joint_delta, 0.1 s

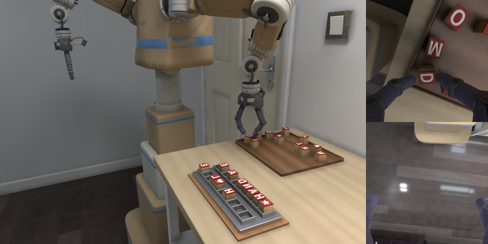R joints 121 8 -122 98 -59 27 88, 388 -129 251, 0 0 -100, 0 100 0, 126, tips 0 -74 146, 0 74 147. L joints 99 108 124 128 57 -27 -27, -152 391 49, 0 0 -100, -37 93 0, 29, tips 0 23 146, 0 -22 147. Torso joints 577. Base. Camera 411 1083 395, -38 -86 -33, -91 42 -5

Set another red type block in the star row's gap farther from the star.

L524510504479470491519495t500496500i500505500 B500500500
